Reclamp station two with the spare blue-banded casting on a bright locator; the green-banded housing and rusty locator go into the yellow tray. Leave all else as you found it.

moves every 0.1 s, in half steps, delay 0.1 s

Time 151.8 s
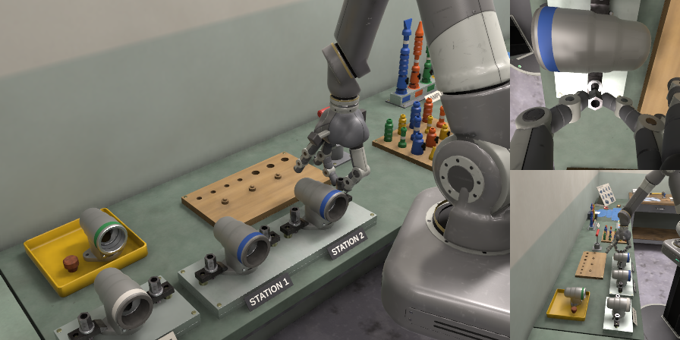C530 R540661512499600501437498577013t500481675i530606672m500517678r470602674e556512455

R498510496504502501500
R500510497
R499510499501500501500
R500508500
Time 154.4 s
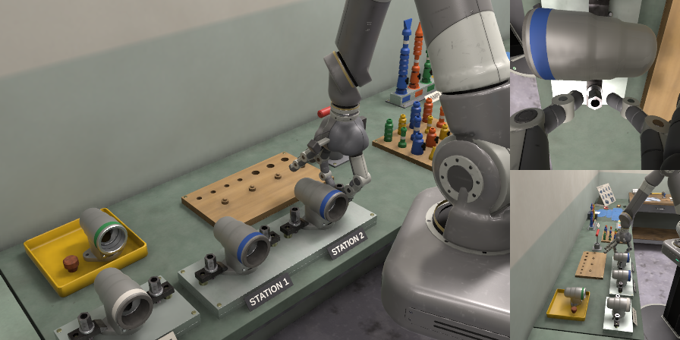C530 R540663511498600503437496578036t500469676i530621661m500529678r470620661e556512455

R500450500t500474500m500526500
R500440503500506500500t500472500m500527500
R502426516499528499500t500474500m500528500
R504422534499548499500t500474500m500526499
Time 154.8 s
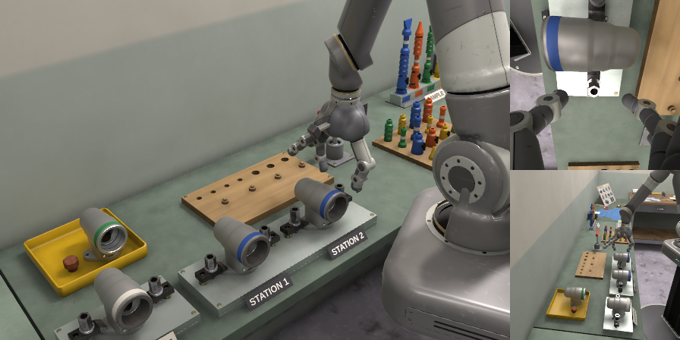C530 R540652512498600504441496580094t500441676i530624657m500558679r470625657e561508445

R503436561497554500500
R506458583497556500500t500487499
R508480596497558497500t500491499
R508492599499556499500
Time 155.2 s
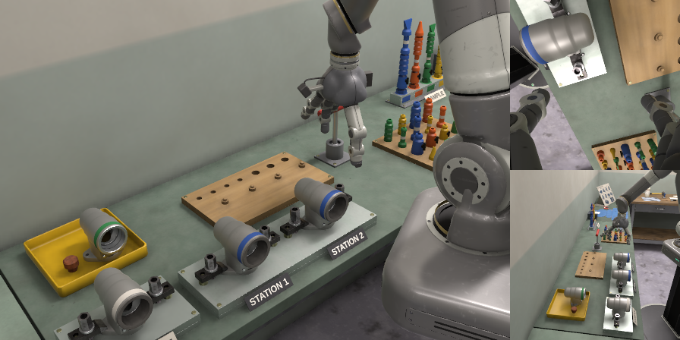C530 R541639526499600503479497598136t500420676i530625657m500580678r470624657e558510450

R508496599500556500500t500497500
R509496600500556500500t500499500
R509496600500556500500t500501500
R509496600500556500500
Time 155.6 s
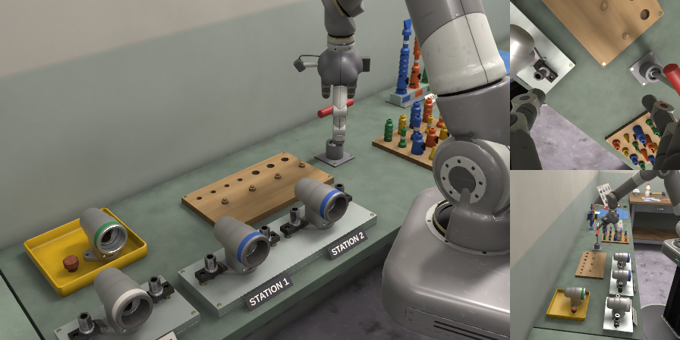C530 R543638548501600501522499598140t500416676i530625657m500580678r470624657e549519465

R508496599501556501500
R508498596501554501500
R508498590501550501500
R509498580501544501500
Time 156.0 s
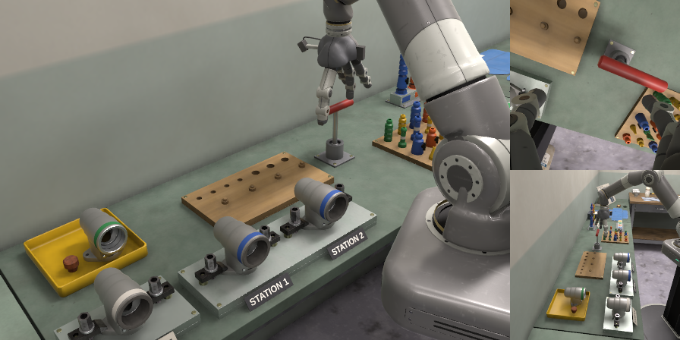C530 R545637572501600499564500577139t500417676i530625657m500580678r470624657e544532480

R506496561501534501500
R504498540501522501500
R500498517503510500500
R502500504
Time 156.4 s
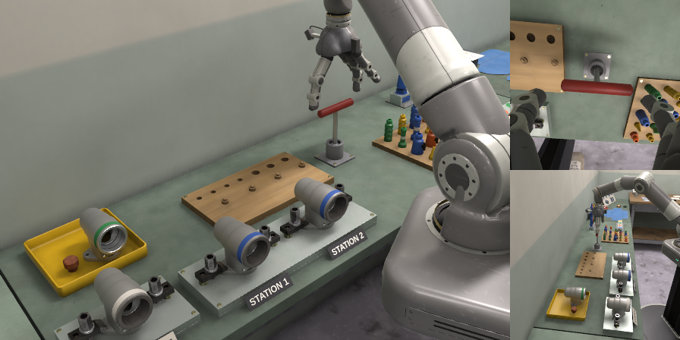C530 R546637581500600499577501564139t500417676i530625657m500580678r470624657e544540487

hold
hold
hold
R500518500
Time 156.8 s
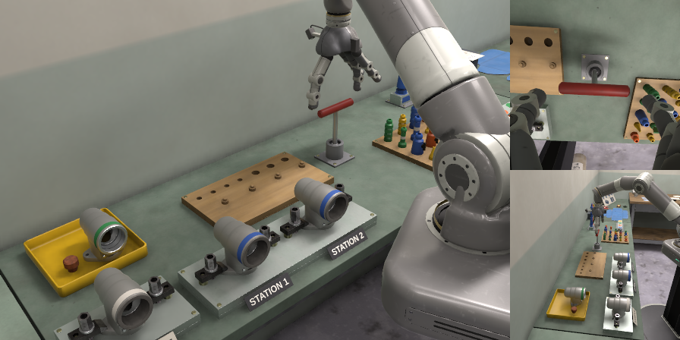C530 R546637582500600500577500563139t500417676i530625657m500580678r470624657e544539487

R501534499
R501538499
R500530500t500504500m500495500
R501518499t500505500
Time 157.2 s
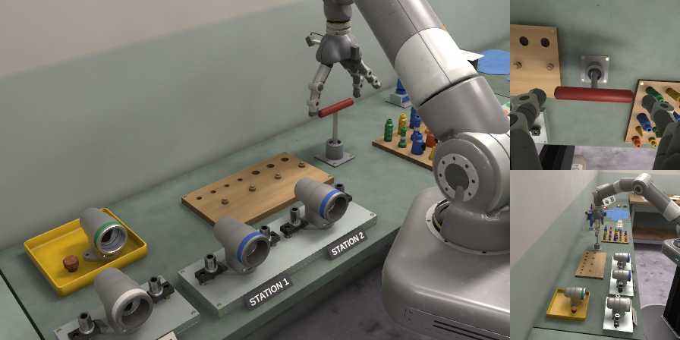C530 R546643582500600500577500564139t500417676i530625657m500580678r470624657e543542489

R500508500m500495500
R500502500t500503500m500495500
R500502500t500502500m500495500
R500502500t500502500m500494500
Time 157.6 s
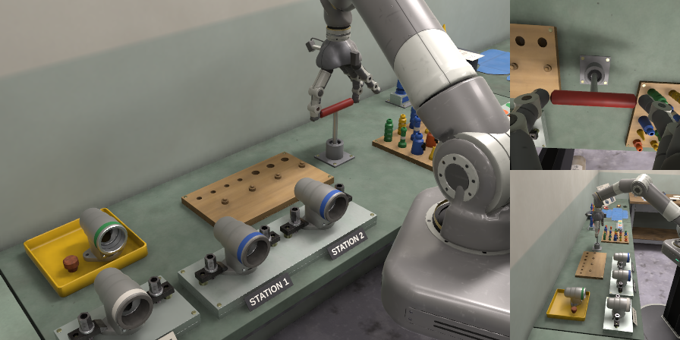C530 R547645582500600500577500564126t500423676i530625657m500572678r470624657e543542489

R500502500t500503500m500494500
Rt500504500m500494500
Rt500504500m500494500
Rt500504500m500499501
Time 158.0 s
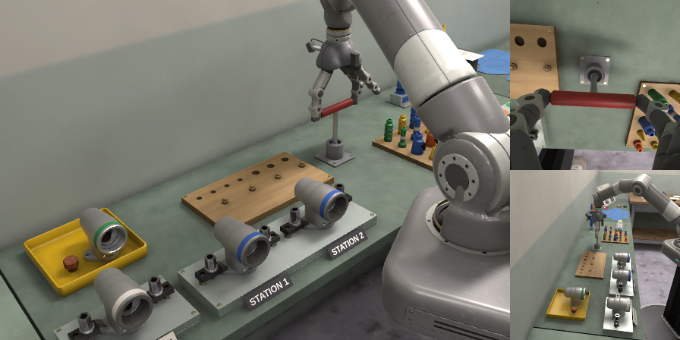C530 R547646582500600500577500564117t500426676i530625657m500567678r470624657e543542489

Rt500504501i500499501m500491501
Rt500515502i500495504m500473500r500497503
Rt500525501i500493506m500457496r500493506
Rt500529501i500493506m500455495r500490508
Rt500532500i500492506m500454494
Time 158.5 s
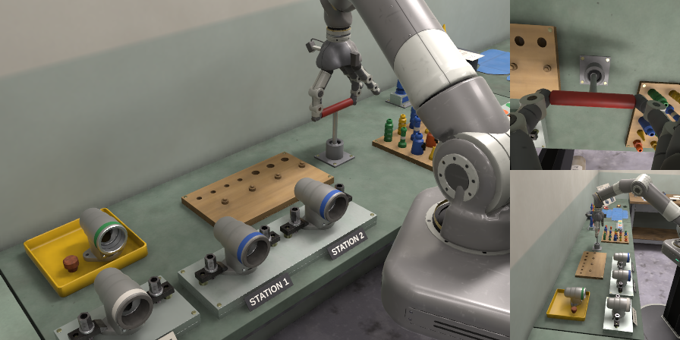C530 R547646582500600500577500564113t500427676i530619662m500564678r470618663e543542489

Ri500492506r500492506
Ri500492506r500492505
Ri500492505r500492505
R500496500i500492505r500492505
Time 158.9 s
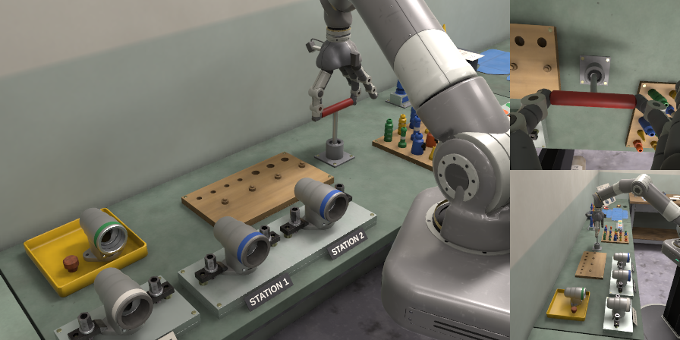C530 R547646582500600500577500564113t500428676i530611668m500564678r470609669e543542489

R500472500r500492505
R500446500i500494503r500493504
R500434500
R498436493500498500500i500495502
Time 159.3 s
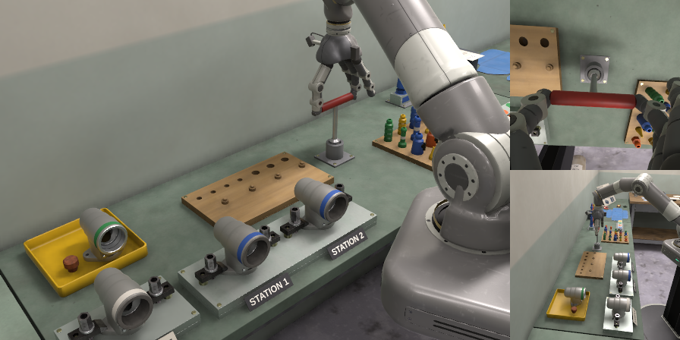C530 R547638582500600500577500564113t500428676i530602673m500564678r470601674e544539487

R498452465500480500500i500495502r500498501
R494468431499458499500t500530500i500495502r500498501
R492478407499442499500
R492482398499434501500
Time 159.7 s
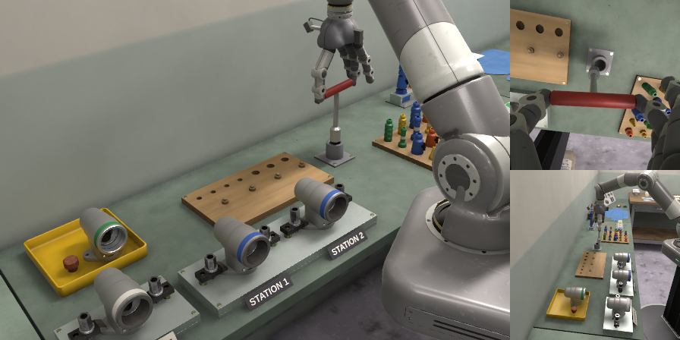C530 R546629572500600500562499579113t500428676i530597675m500564678r470599675e547527475

R493484394497432500500
R493484394499430499500
R490484394499430499500
R492484396497432500500
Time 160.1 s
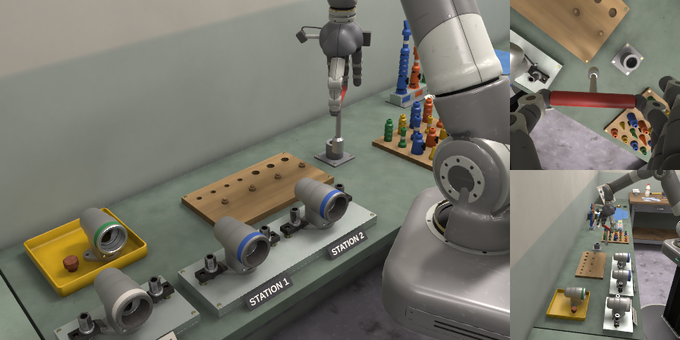C530 R544626546500600501507499600113t500428676i530596676m500564678r470598675e555513457

R492484396497432500500
R492484396499432499500
R491486400499434499500
R492488410497440500500
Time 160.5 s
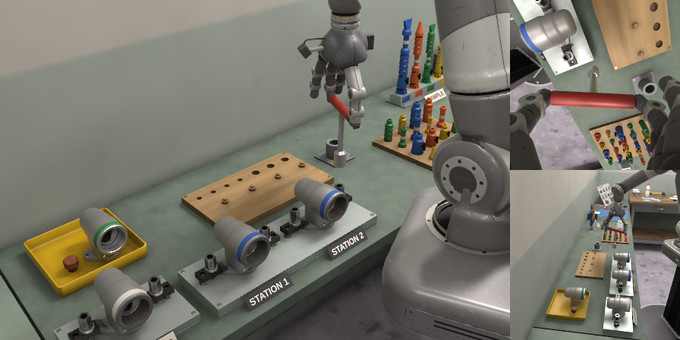C530 R542623526500600501462499593113t500428676i530596676m500564678r470598675e567506439

R496498435496456499500
R498508459497474497500
R498508482499488499500
hold
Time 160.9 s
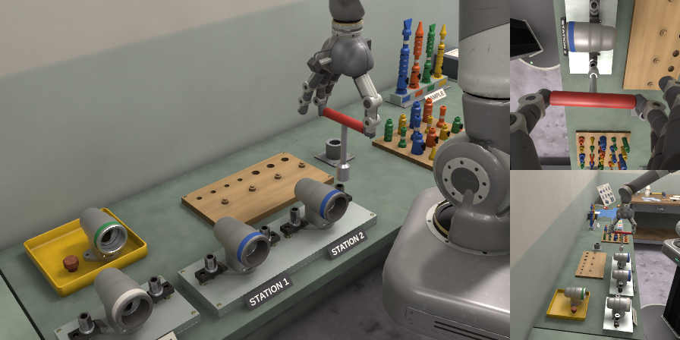C530 R541623513501600501437500577113t500428676i530596676m500564678r470598675e572504433

R500498500
hold
hold
R499502499
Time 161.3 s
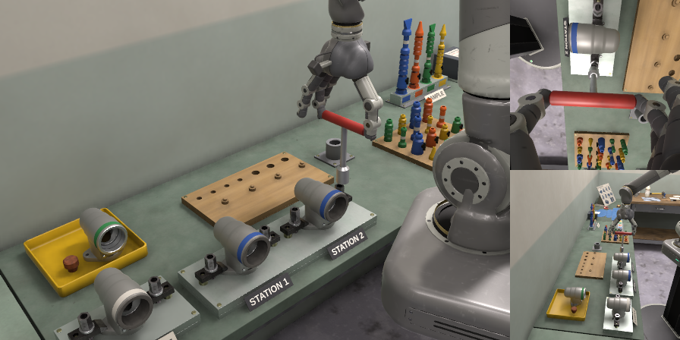C530 R541624513500600500437500577113t500428676i530596676m500564678r470598675e571504433

R494506497499502501500
R493508496
R494508497
R497508497
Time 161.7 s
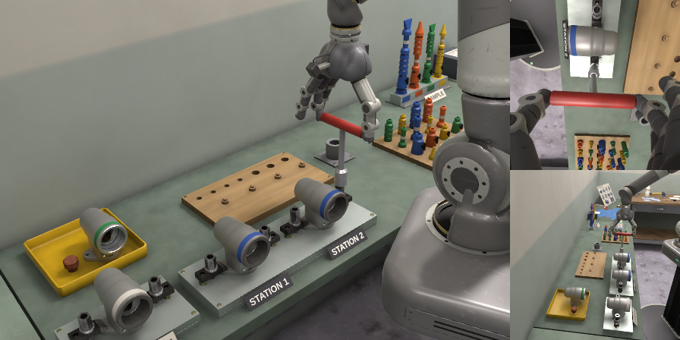C530 R540625512500600500437500578113t500428676i530596676m500564678r470598675e571504434

R499508499
R500510500
R500510500
R500510500
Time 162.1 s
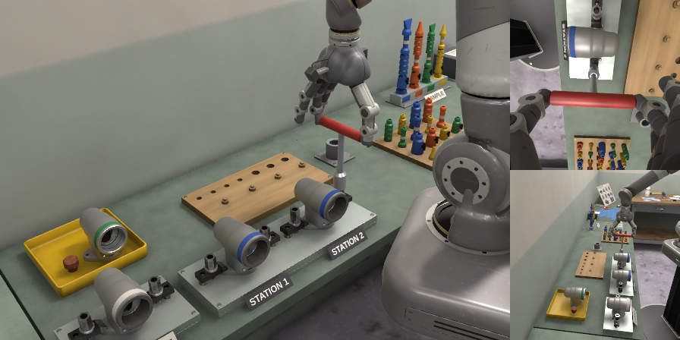C530 R540627512500600500437500578113t500428676i530596676m500564678r470598675e570505435

R500510500
R500510500
R500508500
R500506500
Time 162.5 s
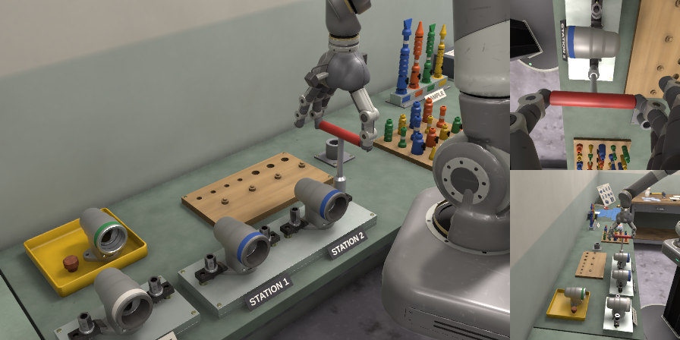C530 R540630512500600500437500578113t500428676i530596676m500564678r470598675e568505436

hold
hold
hold
R501500499500542500500
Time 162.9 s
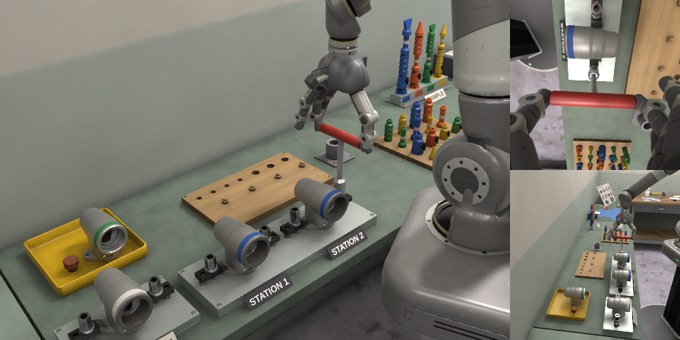C530 R540631512500600500437500578113t500428676i530596676m500564678r470598675e568505436

R503500500500584500500
R503498500500598500500
R503498500500600500500
R503498500500600500500
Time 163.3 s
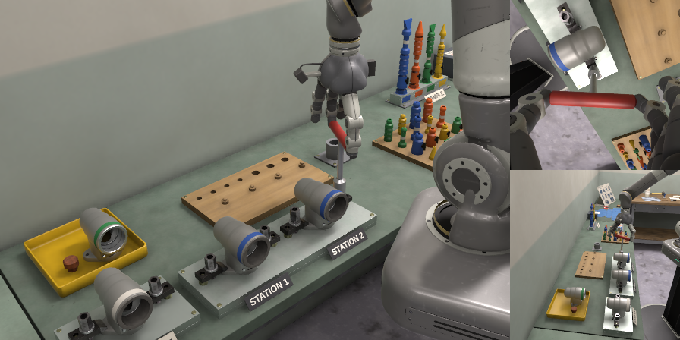C530 R540631512500600500511500599113t500428676i530596676m500564678r470598675e568505436

R501500499500598500500
R501500499500598500500
R501498499500598500500
R501498499500596500500
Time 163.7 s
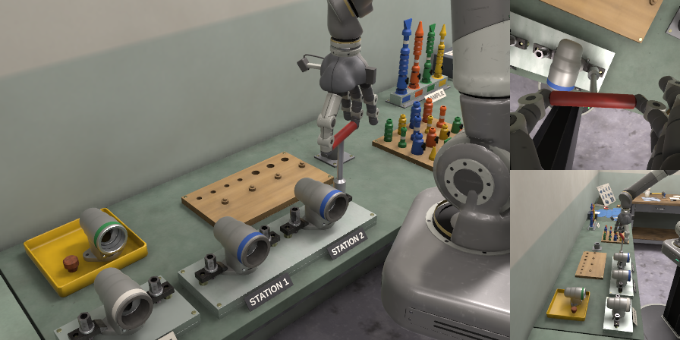C530 R541631512500600500570500572113t500428676i530596676m500564678r470598675e568505436

R500500497500594500500
R500500497500594500500
R500498497500594500500
R500500497500594500500
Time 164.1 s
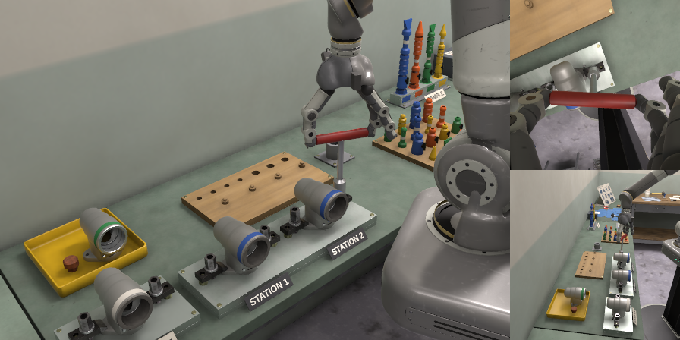C530 R541631511500600500600500507113t500428676i530596676m500564678r470598675e567505435

R499500499500594500500
R499500499500594500500
R499500499500594500500
R499500499501568501500
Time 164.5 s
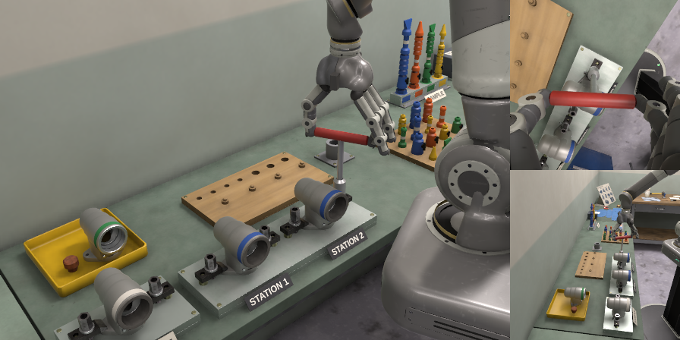C530 R540631511501600500580499440113t500428676i530596676m500564678r470598675e567505435

R500500500501530501500
hold
hold
R500502500500500500500t500522501m500467498r500499500
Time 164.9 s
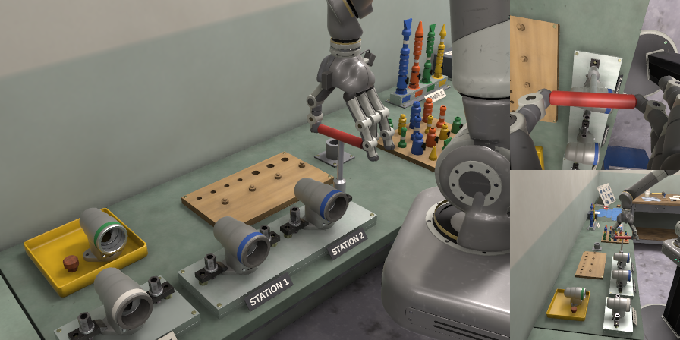C530 R541631511500600500571500429113t500428676i530596676m500564678r470598675e567505435

Rt500506501m500490501
Rt500499500m500501500r500501500
Rt500498500m500502500r500501500
R500502500t500497500m500503500
Rt500495500i500502499m500504500r500501499
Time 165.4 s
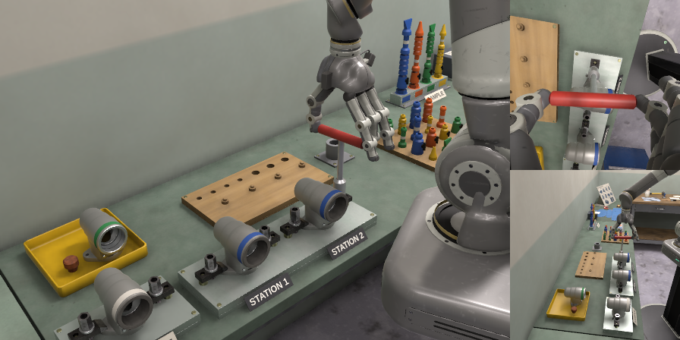C530 R540631511500600500571500429119t500425676i530596676m500568678r470598675e567505435

Rt500488501i500514492m500515500r500513492
Rt500491500i500517491m500512500r500516490
Rt500496500i500516490r500516490
R496500496t500501500i500514490r500515489
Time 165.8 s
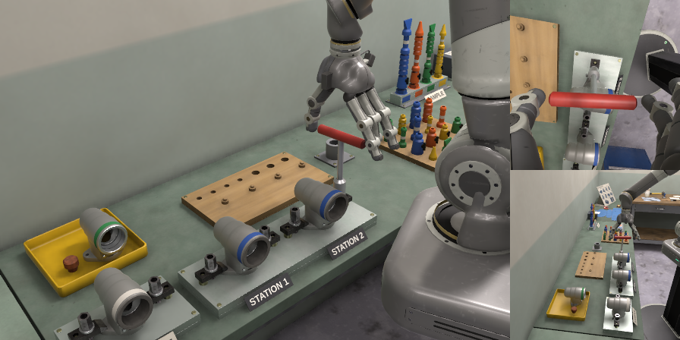C530 R540631511500600500571500429141t500416676i530611667m500580678r470613667e567505435

R487498490i500513490r500511491
R482498478i500509493
R482498458i500506496r500504496
R500498453501492501500
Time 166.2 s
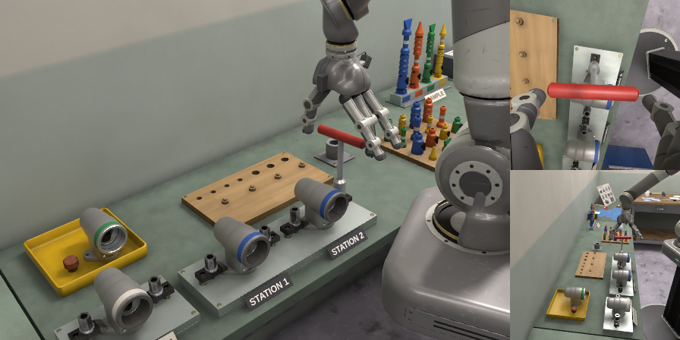C530 R537631506500600500571500429140t500417676i530623658m500580678r470623658e569504432

R535500464501476501500
R556500493500464500500
R553500531499460499500
R545500557499460499500
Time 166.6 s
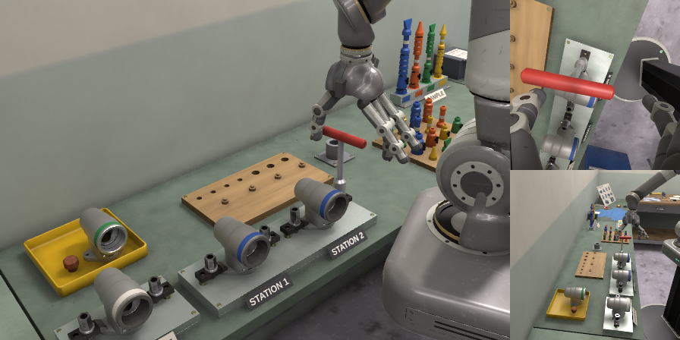C530 R547631504500600501585501448140t500417676i530624657m500580678r470624657e575503429

R545502568499460499500
R560500565500458500500t500500499
R576500551500460500500
R580500529500460500500
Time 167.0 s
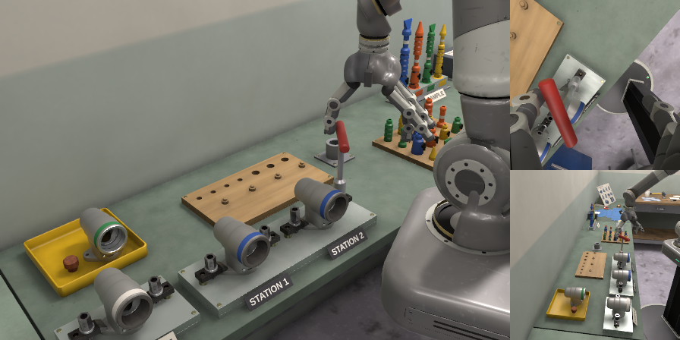C530 R559631517500600500597500477140t500417676i530624657m500580678r470624657e569505437

R574500501503460500500
R555500477503460500500
R530500460500458500500
R499500458500458497500
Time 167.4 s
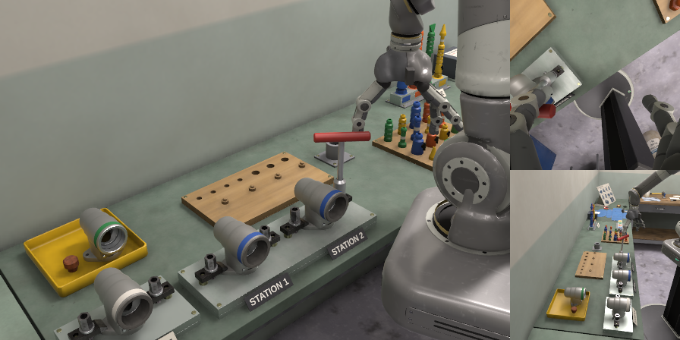C530 R572631514499600500600501508140t500417675i530624657m500580678r470624657e574504434

R468500461500460497500
R440500473500460500500
R422500495500460500500t500500501
R414502523499460499500
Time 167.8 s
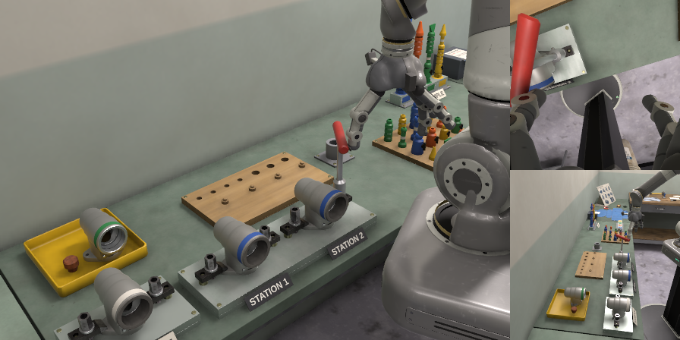C530 R560631509500600501592500539139t500418676i530624657m500580678r470624657e576504430

R416502553497460500500
R428500575499460501500
R451500592500460503500
R478500595501460501500
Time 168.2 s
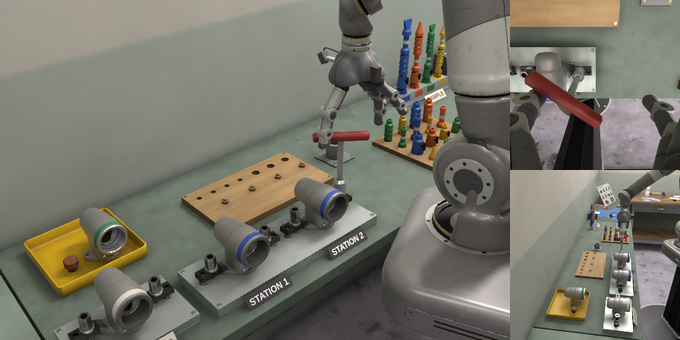C530 R545632524500600499576500565140t500417676i530624657m500580678r470624657e561508444

R505500590501460501500
R527500576501460501500
R547500553501460501500t500500499
R551500521501460501500
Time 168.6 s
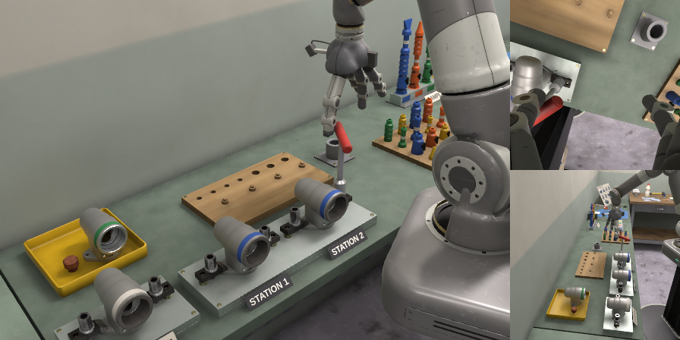C530 R549632540500600499552501586140t500417676i530624657m500580678r470624657e557512456

R546498489501460501500t500501499
R530498462501460501500
R506500442500460500500
R477500431501460499500t500499500
